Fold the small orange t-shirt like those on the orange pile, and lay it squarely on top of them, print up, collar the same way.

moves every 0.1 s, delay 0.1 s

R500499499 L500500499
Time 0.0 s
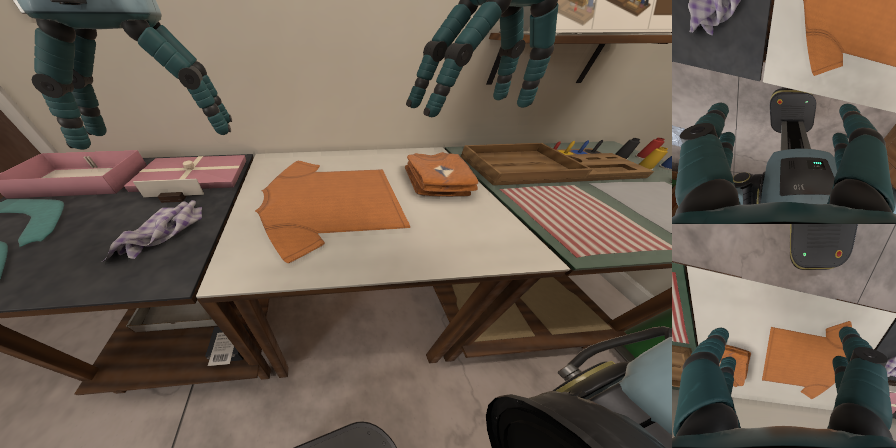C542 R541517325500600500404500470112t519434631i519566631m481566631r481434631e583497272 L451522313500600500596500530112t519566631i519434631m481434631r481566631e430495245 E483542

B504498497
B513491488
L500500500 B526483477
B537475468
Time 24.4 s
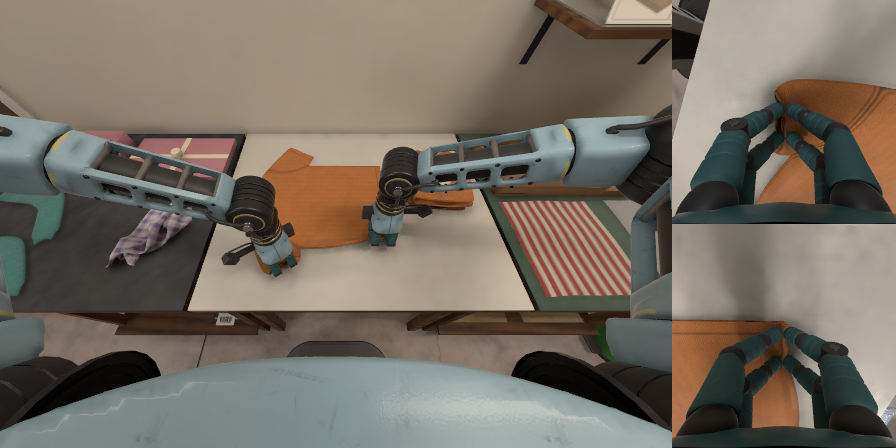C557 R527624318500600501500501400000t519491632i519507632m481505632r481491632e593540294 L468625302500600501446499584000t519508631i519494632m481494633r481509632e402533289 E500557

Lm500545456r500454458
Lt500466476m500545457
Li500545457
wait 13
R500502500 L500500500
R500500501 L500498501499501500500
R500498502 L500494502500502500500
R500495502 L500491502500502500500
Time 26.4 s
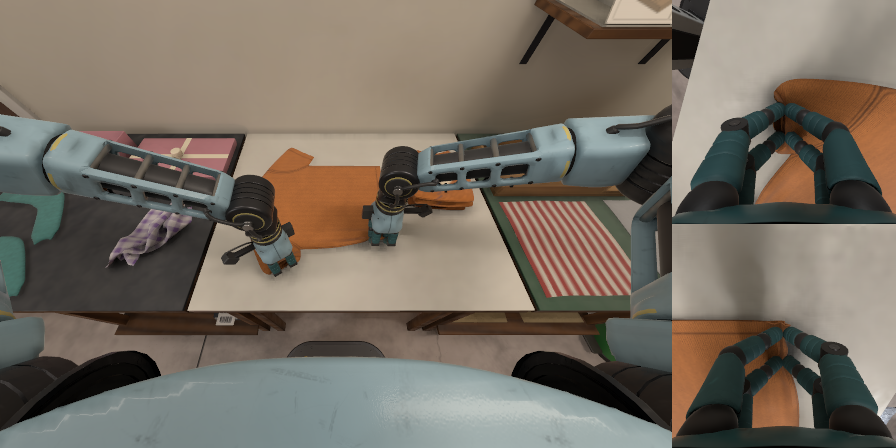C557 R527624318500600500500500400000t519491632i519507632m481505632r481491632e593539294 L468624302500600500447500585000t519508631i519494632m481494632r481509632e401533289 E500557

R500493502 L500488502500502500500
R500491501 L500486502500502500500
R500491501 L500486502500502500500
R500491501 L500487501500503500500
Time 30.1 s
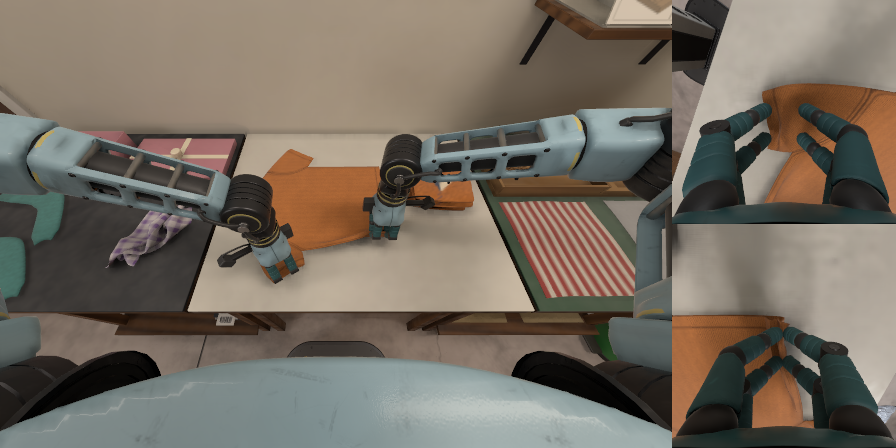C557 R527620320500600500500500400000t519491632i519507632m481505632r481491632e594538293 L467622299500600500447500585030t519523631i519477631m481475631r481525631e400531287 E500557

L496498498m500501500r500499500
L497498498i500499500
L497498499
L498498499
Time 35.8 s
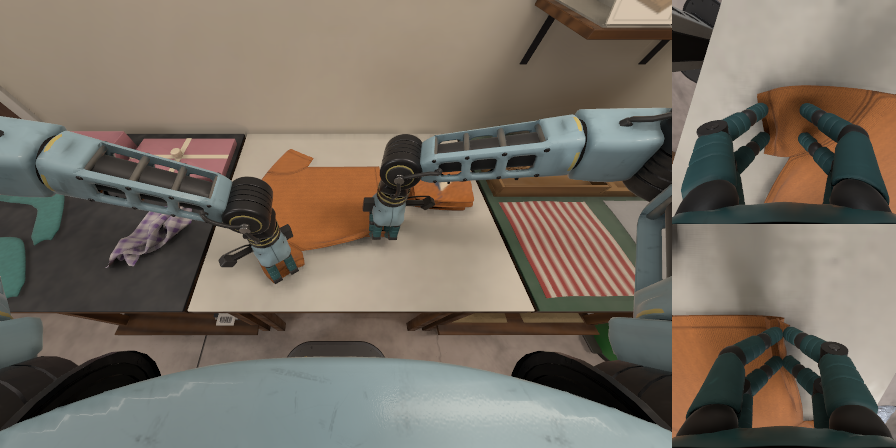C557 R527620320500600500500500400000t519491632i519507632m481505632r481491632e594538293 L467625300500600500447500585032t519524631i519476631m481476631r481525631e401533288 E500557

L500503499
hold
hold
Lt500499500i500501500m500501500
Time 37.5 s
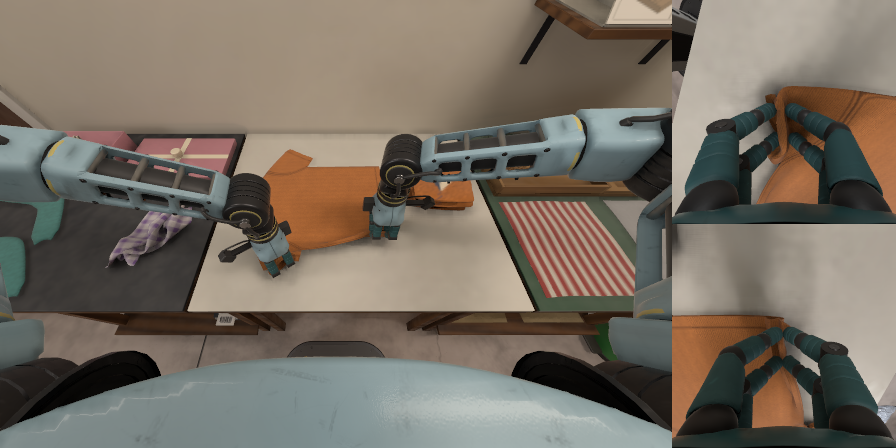C557 R527620320500600500500500400000t519491632i519507632m481505632r481491632e594538293 L466625303500600500447500585007t519508631i519484631m481492631r481512631e399536287 E500557

Lt500496500m500505500r500496500
Lt500495500m500506499r500495500
Lt500495500m500507499r500495500
Lt500497500m500503499r500499499
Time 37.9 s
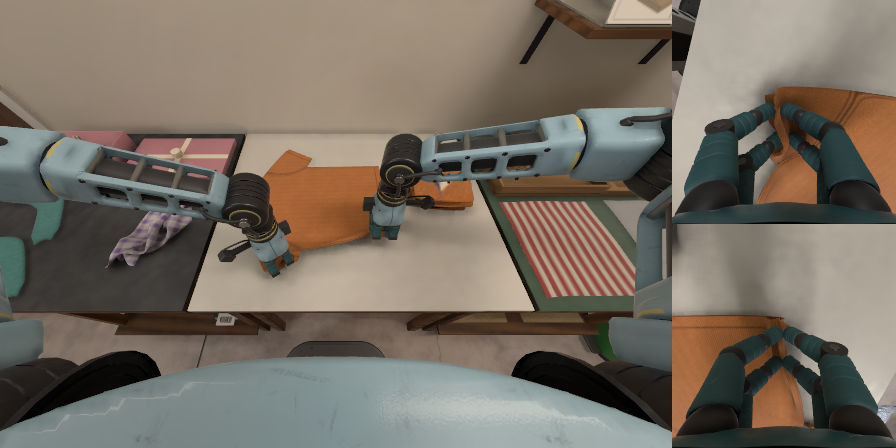C557 R527620320500600500500500400000t519491632i519507632m481505632r481491632e594538293 L465625303500600500447500585003t519503631i519483631m481493632r481511632e398536287 E500557

Lt500488493i500520492m500522488r500479490
Lt500477484i500537479m500538472r500463475
Lt500470476i500545465m500545457r500454461
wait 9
R500499500 L500499499500501500500
R500499501 L500496500500502500500
R500498502 L500492501500503500500
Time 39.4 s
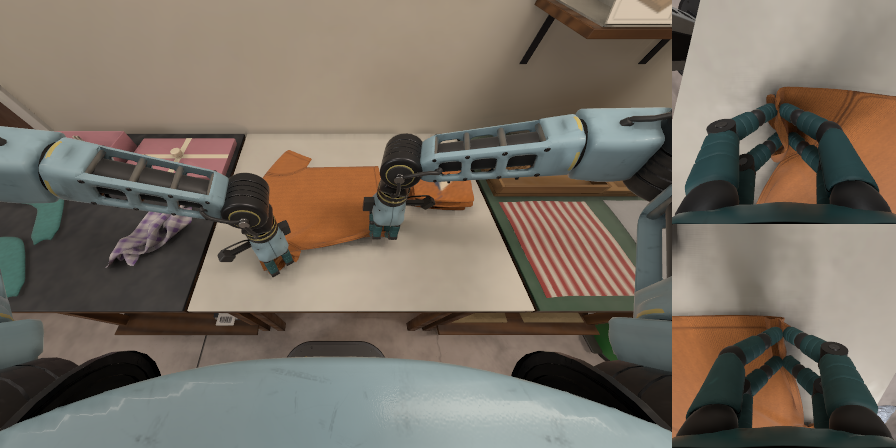C557 R527619320500600500500500400000t519491632i519507632m481505632r481491632e594538293 L465624303500600500447500585000t519502631i519486630m481495632r481510631e398536287 E500557

R500497503 L500489502500503500500
R500497503 L501487502500504500500
R500497503499500500500 L501487503500504500500
R500497503498500500500 L501486504500505500500
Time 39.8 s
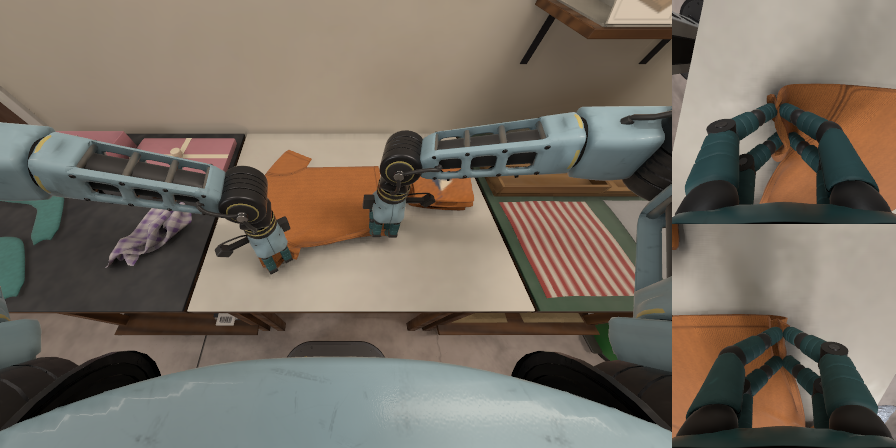C557 R527619321500600500500500400000t519491632i519507632m481505632r481491632e594538293 L466621304501600500451500587000t519502631i519486630m481495632r481510631e398534286 E500557

R500497504 L500486505500505500500
R500497504497500500500 L500486506500506500500
R500497505497500500500 L500486507500506500500
R499497505497500500500e494498503 L500486508499507500500
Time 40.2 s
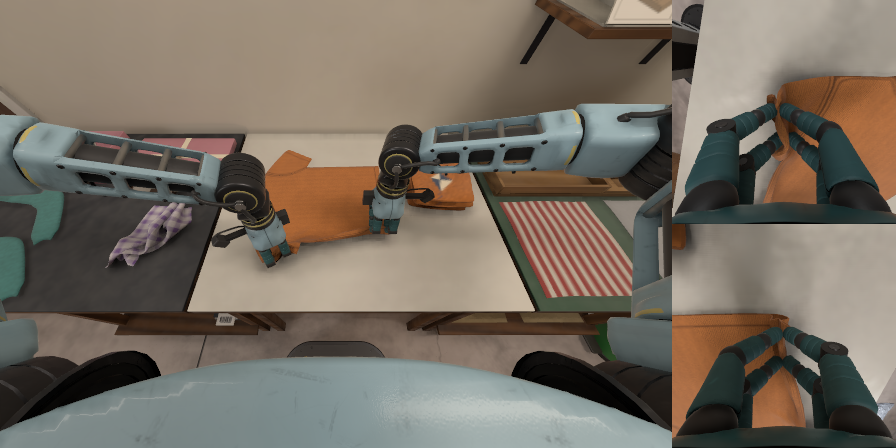C557 R527618323500600497500497400000t519491632i519507632m481505632r481491632e593538294 L466616306501600500456500590000t519502631i519486630m481495632r481510631e397533285 E500557

R499497505497500500500 L500486510499508500500
R500498505497500500500 L500486512498509500500
R500498505496500500500 L500487514498509499500
R500498505496500500500 L500488515498509499500
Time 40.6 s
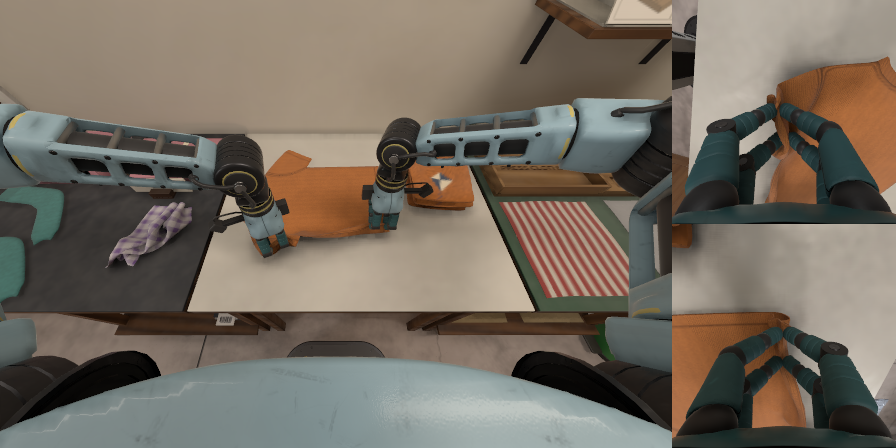C557 R527617324500600493500493400000t519491632i519507632m481505632r481491632e591538294 L466612310501600498465502594000t519502631i519486630m481495632r481510631e398532285 E500557

R500498505496499500500 L500489516498509499500
R500498504496499500500 L499490516497510499500
R500498504497499500500 L499491516497510499500
R500498505496499500500 L500493517496510499500
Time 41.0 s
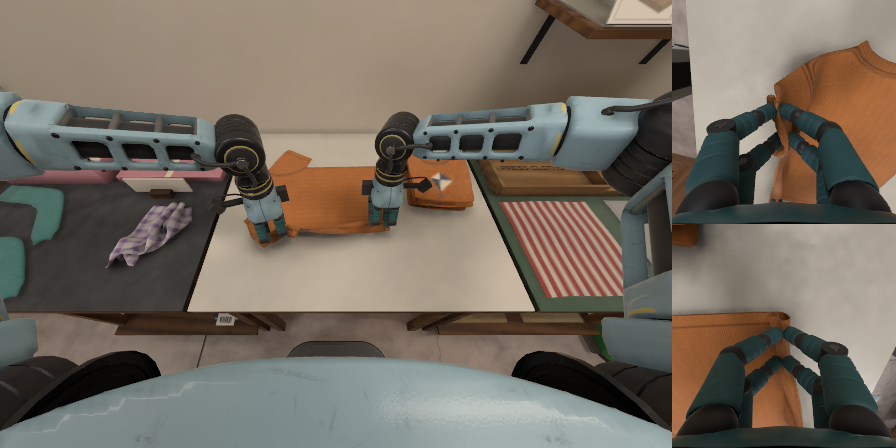C557 R527617326500599488501488401000t519491632i519507632m481505632r481491632e589538295 L465609315502600494475506597000t519502631i519486630m481495632r481510631e398532286 E500557

R500499505496499500500 L500494517496509499500
R500499505496500500500 L500494517495509500500
R500500505496500500500 L500495517495510499500
R500500505496499500500 L500496517495510499500
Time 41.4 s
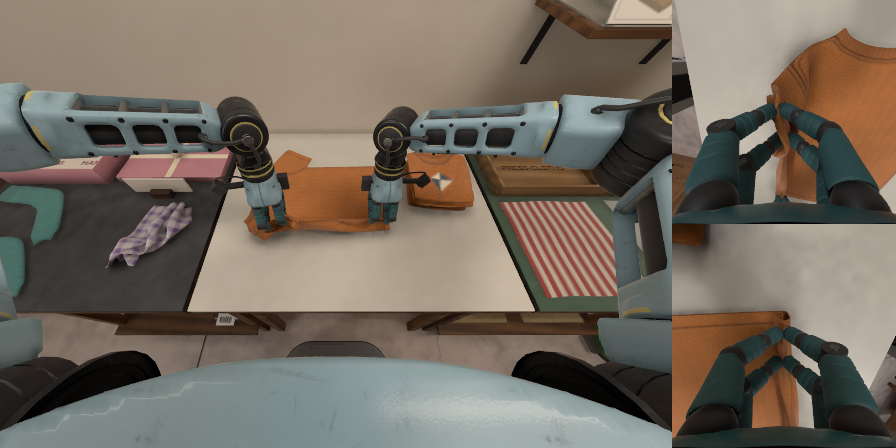C557 R527616328500599483502483401000t519491632i519507632m481505632r481491632e588539296 L465607321501599489486512598000t519502631i519486630m481495632r481510631e401533288 E500557

R500500505496499500500 L500497517495510499500
R500500505496499500500 L499498517495510500500i500544466
R500500504496500500500 L500499517495510500500e516502511
R500500504496500500500 L500500516495510500500t499471477
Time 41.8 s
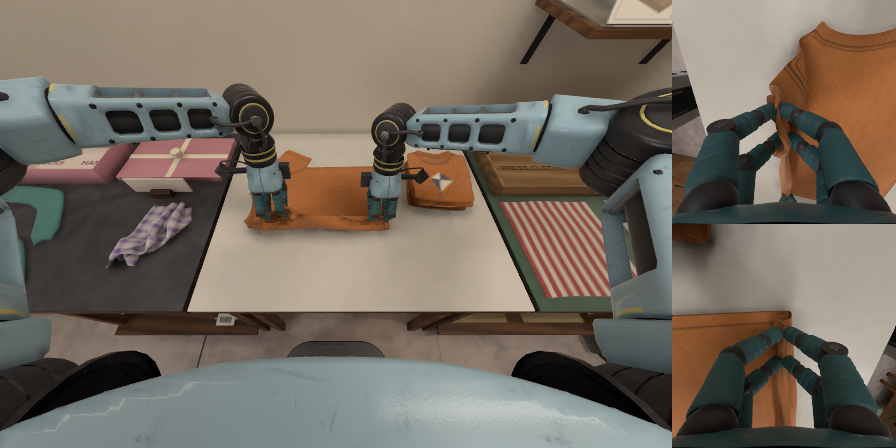C557 R527617330500598478503478402000t519491632i519507632m481505632r481491632e585541297 L465606327500598482497518598000t520502630i519486630m481495632r481510631e405534291 E500557

R500500504496500500500 L500502516495509500500
R500501504496499500500 L500503515496509500500
R500501504496499500500 L500504515496509500500
R500501505496499500500 L500505515496510500500
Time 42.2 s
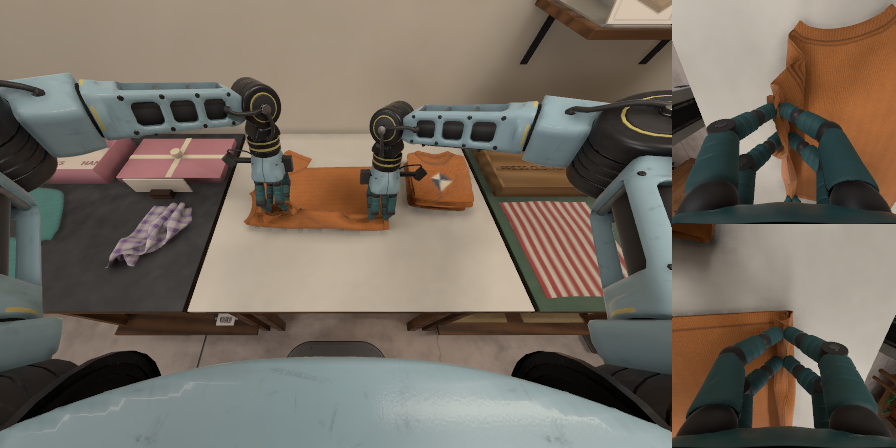C557 R527617331501596474503474404000t519491632i519507632m481505632r481491632e583542299 L465607332498597476507524597000t520502630i519486630m481495632r481510631e410536295 E500557

R500501505496500500500 L500506514495510501500
R500501504496500500500 L500506514495509501500
R500501504496500500500 L500506513495509501500
R500502504497500499500 L500506513496509501500
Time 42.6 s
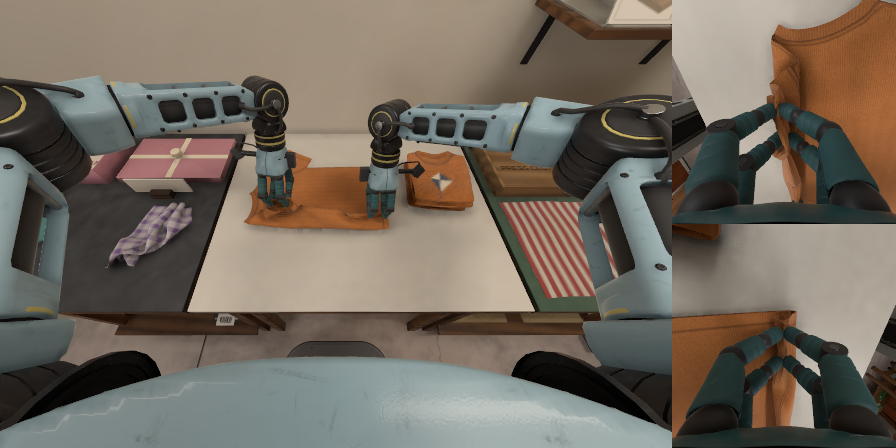C557 R527618333501595469503469405000t519492632i519507632m481505632r481491632e580544300 L465609337494595471517530594000t520501630i519486630m481495632r481510631e417539298 E500557

R500502504497500499500 L500507512497509501500
R499502504497500500500 L500507511497509501500
R500502503496500500500 L500508510497508501500
R500502503 L500508510497508501500
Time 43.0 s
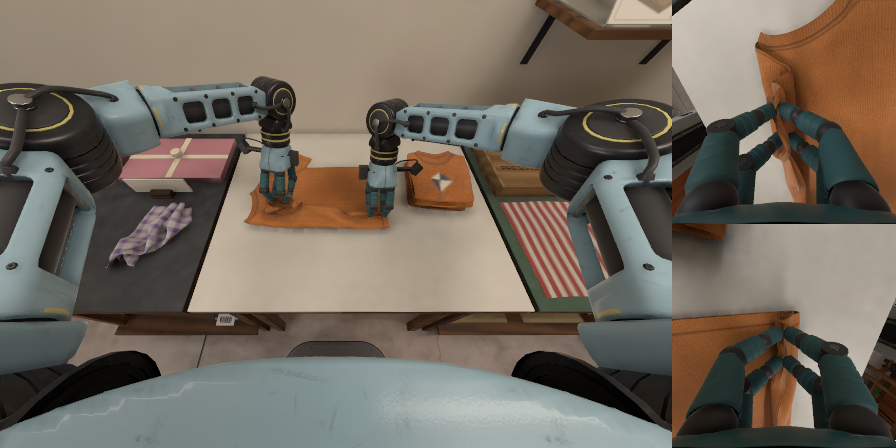C557 R527618334501594465503465406000t519492632i519507632m481505632r481491632e578546301 L465612341490594467526534590000t520501630i519486630m481495632r481510631e423542300 E500557

R500503503497500500500 L500509510497508501500
R500503503497500500500 L500509509498508501500
R500503503497500500500 L500509508498507501500
R500502503497500500500 L500509506498506501500
